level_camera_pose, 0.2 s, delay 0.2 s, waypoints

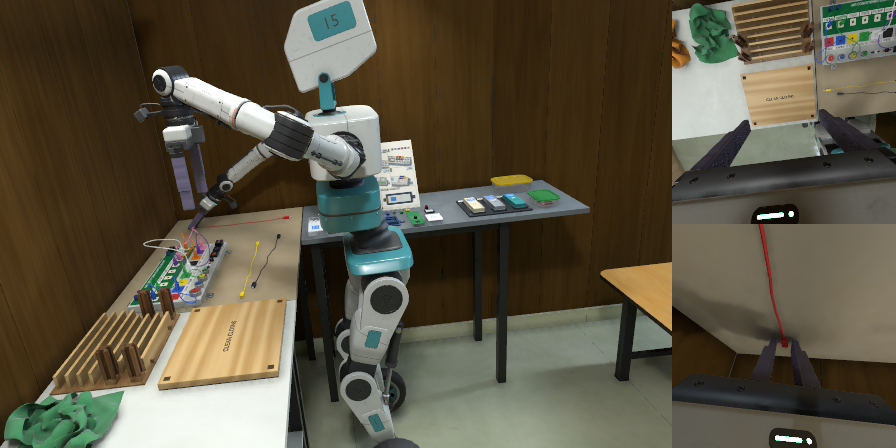R -690 662 1993, -69 71 13, -18 0 -98, 27. L -361 293 1098, 0 100 0, -5 0 100, 128. Base. Camera 1481, -4 34 94, 99 10 0
R327666748431571513482500402027 L410573525500600500495500600128 B500500500

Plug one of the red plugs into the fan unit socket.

R328666748431571513481499402034
